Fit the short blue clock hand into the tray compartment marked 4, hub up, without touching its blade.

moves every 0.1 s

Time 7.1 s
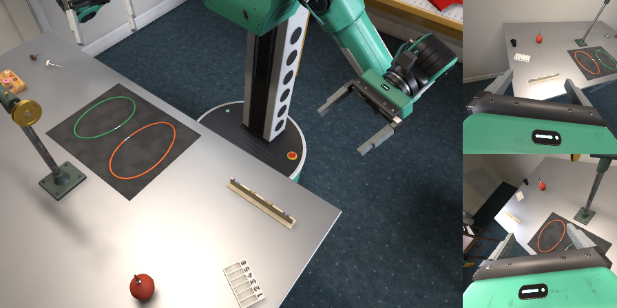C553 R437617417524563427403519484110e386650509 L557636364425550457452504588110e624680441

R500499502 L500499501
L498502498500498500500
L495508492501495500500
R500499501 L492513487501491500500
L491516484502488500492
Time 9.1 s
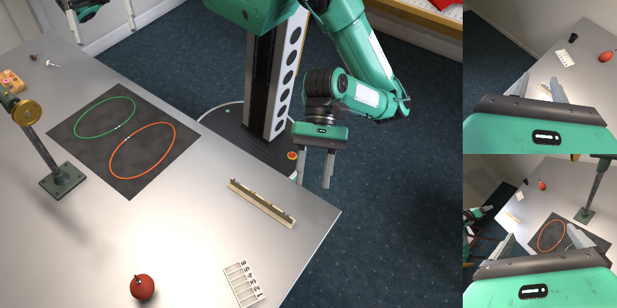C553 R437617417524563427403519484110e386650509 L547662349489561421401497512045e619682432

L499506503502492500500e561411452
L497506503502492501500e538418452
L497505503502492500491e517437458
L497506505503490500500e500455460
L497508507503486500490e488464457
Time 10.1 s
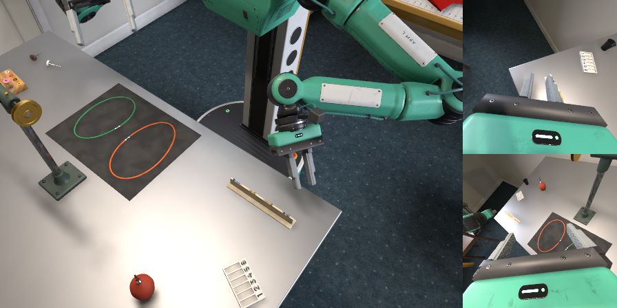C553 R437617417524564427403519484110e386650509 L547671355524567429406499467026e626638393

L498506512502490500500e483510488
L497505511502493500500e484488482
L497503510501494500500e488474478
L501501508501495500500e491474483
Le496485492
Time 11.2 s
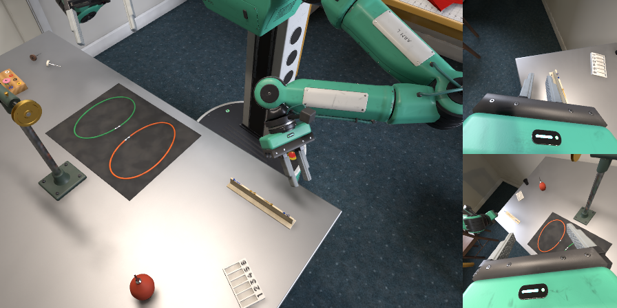C553 R437617417524563427403519484110e386650509 L545675358536568436413500451026e617629382

L495504487500491500500e482487484
L495503489500491500500e482485484
L495503489500490500500e481487485
L495504487500488500500e479488485
L495505486500487500500e480493487
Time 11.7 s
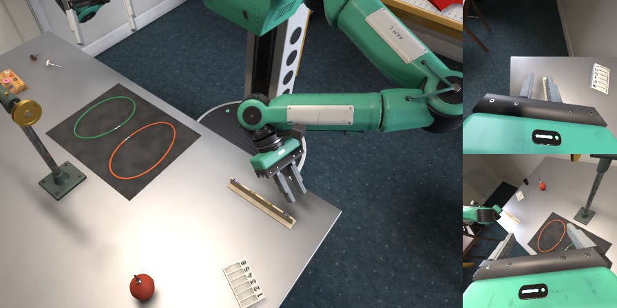C553 R437617417524563427403519484110e386650509 L543678351548568445424500435026e607622373

L495505487500488501500e481497490
L496506490500490501500e484498492
L496506491500492500500
L496506493500494500500
L498507495
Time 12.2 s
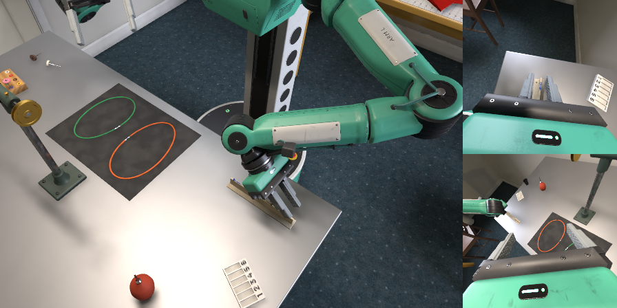C553 R437617417524563427403519484110e386650509 L541682344557568455438500422026e599621370

L498505497
L499501499
hold
hold
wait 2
L500498503
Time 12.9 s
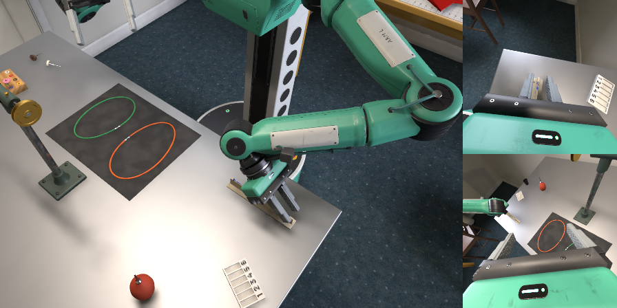C553 R437617417524563427403519484110e386650509 L540683343557568455438500422026e598622369

hold
hold
hold
L500501501
L501503500500500500493
L501504500
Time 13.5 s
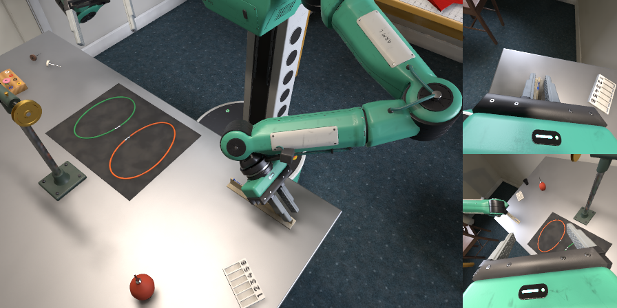C553 R437617417524563427403519484110e386650509 L540684343557568455438500422020e599622369

L500504501500500500494
L500503502
L500501501
hold
hold
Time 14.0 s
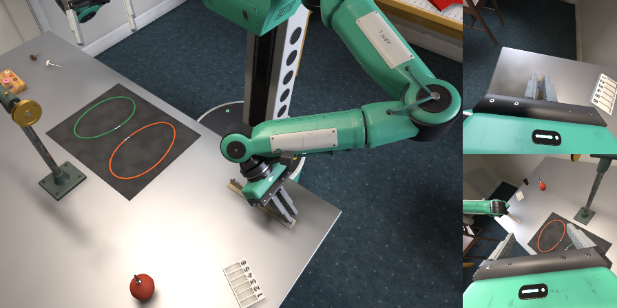C553 R437617417524563427403519484110e386650509 L540686343557568455438500422014e598623369

L500499501500500500497
hold
L500499502499500500496
hold
L500499501500500500497
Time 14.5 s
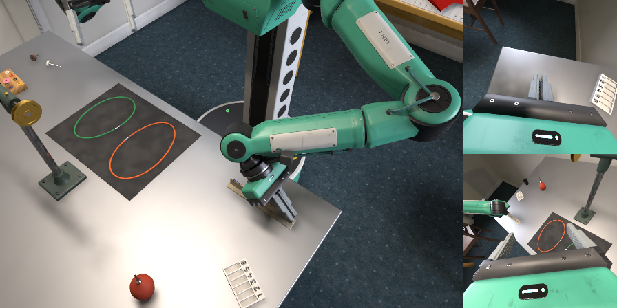C553 R437617417524563427403519484110e386650509 L540686343557568454438500422005e598623369

hold
hold
L500492500500500500507
L499486499500501500500
L496483497499506500500
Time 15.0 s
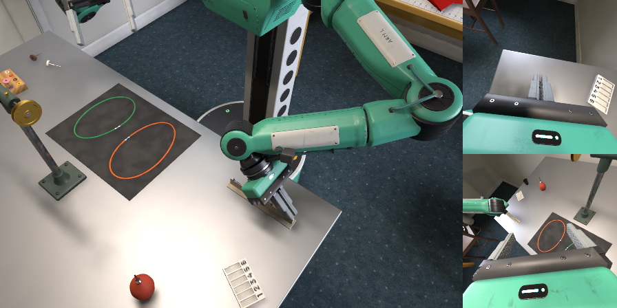C553 R437617417524564427403519484110e386650509 L540683343557568455438500422004e599622369

L494485495499511500500
L492487492499515500500
L491488490499517500500
L489490489499518500500
L489493489499518500500
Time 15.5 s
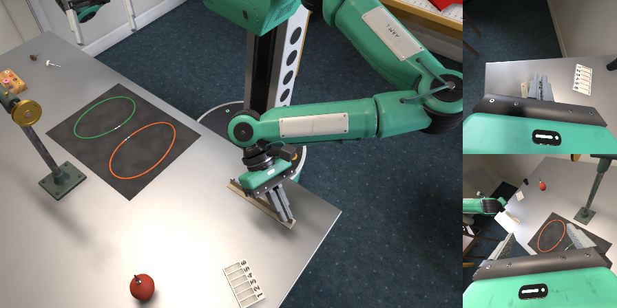C553 R437617417524563427403519484110e386650509 L535677338542568440418500442004e603619371

L489495489499518500500
L490496490499518500500
L490496490499518500500
L490497490499518500500
L490497490499518501500
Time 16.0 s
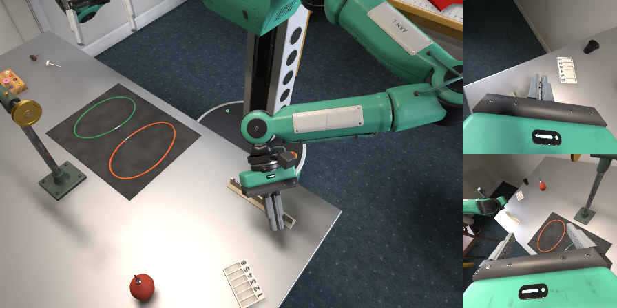C553 R437617417524563427403519484110e386650509 L529676330517567428403499476004e609616374

L490498491500518501500
L490498491500517500500
L490499491499517500500
L490499491499518500500
L491499491499518500500
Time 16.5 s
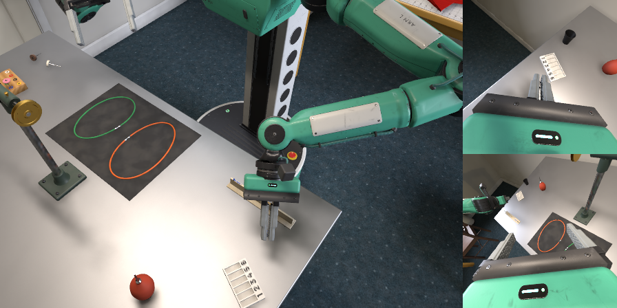C553 R437617417524563427403519484110e386650509 L523676325492567426400499510004e616614378

L491499491499518501500
L491500492499518501500
L491501492499518500500
L490501492500518500500
L490502491500518500500
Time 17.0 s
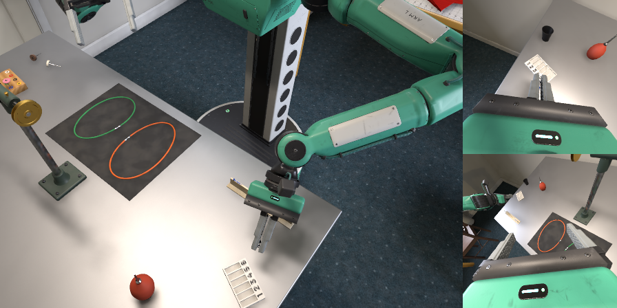C553 R437617417524563427403519484110e386650509 L519677320470566431408499540004e621612381

L490502491499518500500
L491502492499518500500
L491503492500518500500
L490503491500518500500
L489504491499518500500
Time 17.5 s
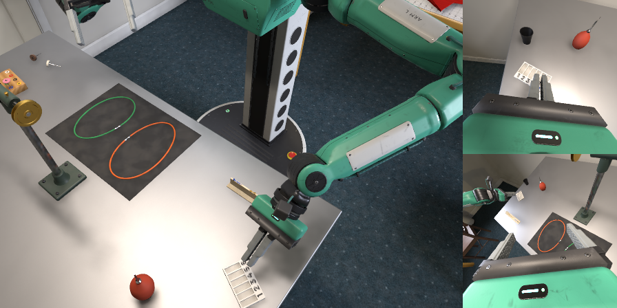C553 R437617417524563427403519484110e386650509 L513680314446566447430499571004e621611382

L490505491499517500500e491499492
L490505492499516500500
L491505492499514501500
L493507494500512500500
L495507495500510500500
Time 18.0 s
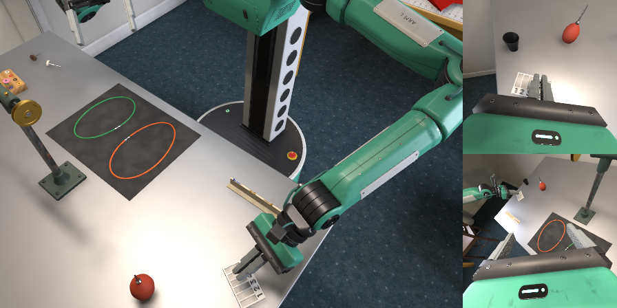C553 R437617417524563427403519484110e386650509 L508684309434565463451499587004e616612378

L494506497499508500500
L496506498499505500500
L497505499
L498503500500501500500
hold
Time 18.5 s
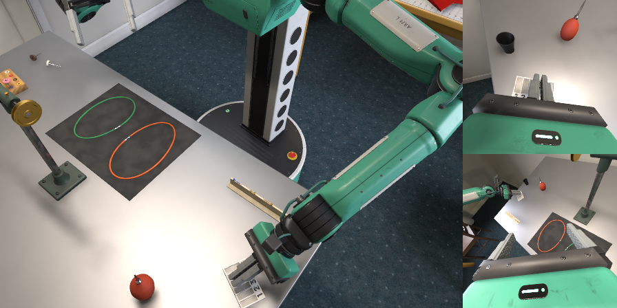C553 R437617417524563427403519484110e386650509 L506687307431565467457499590004e613614376

hold
hold
hold
L500501502
L500503502
L500504502
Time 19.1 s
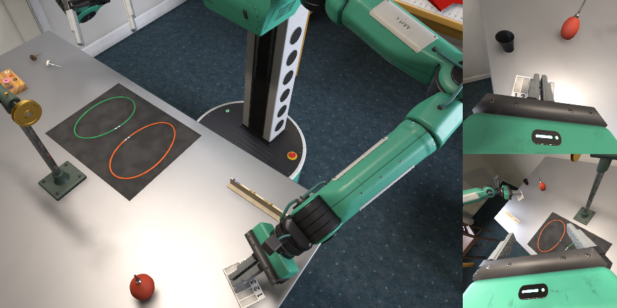C553 R437617417524563427403519484110e386650509 L506688307431565467457500590004e613614376

L500504502
hold
L499501502
hold
hold
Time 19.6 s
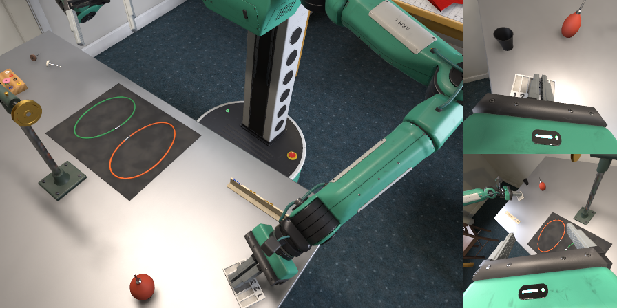C553 R437617417524563427403519484110e386650509 L506690307431565467457500590004e612615376

hold
L500499502500500500510
L500499502500500500507
L500498501
hold
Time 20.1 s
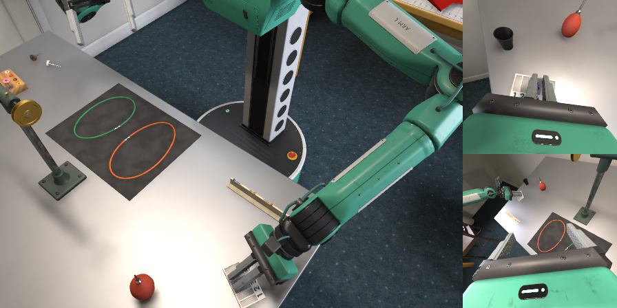C553 R437617417524563427403519484110e386650509 L506690307431565468457499590011e612615376

L500495502
L500490502
L502482503500500500519
L504475506
L507470509500500500537
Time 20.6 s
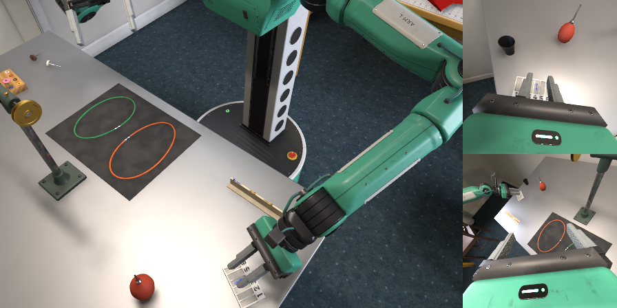C553 R437617417524563427403519484110e386650509 L507683308431565467457499590030e615612377

L509470512
L511473514499500500519
L511479514
L509483512500500500520
L506487510
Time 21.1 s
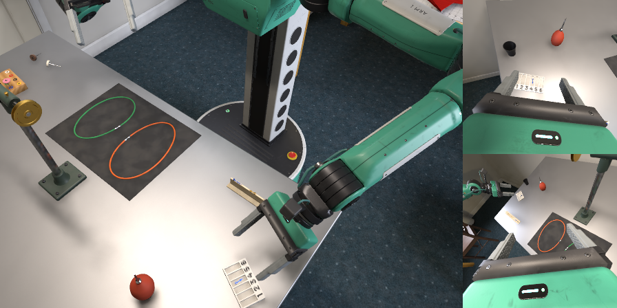C553 R437617417524563427403519484110e386650509 L513671314432565467456500590088e624609384

L504492507
hold
hold
hold
hold
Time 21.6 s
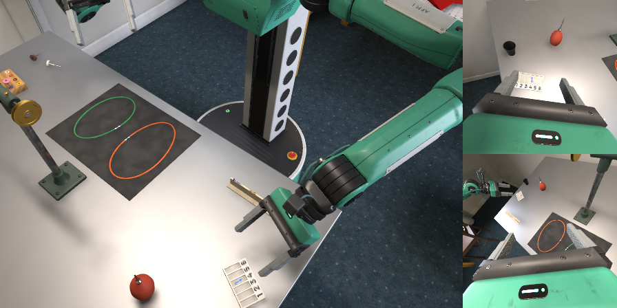C553 R437617417524563427403519484110e386650509 L514669316432565467456500590088e625608385

hold
hold
hold
hold
hold
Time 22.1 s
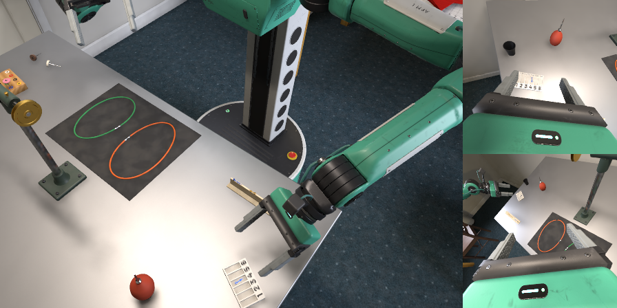C553 R437617417524563427403519484110e386650509 L514669316432565467456500590088e626608385

done
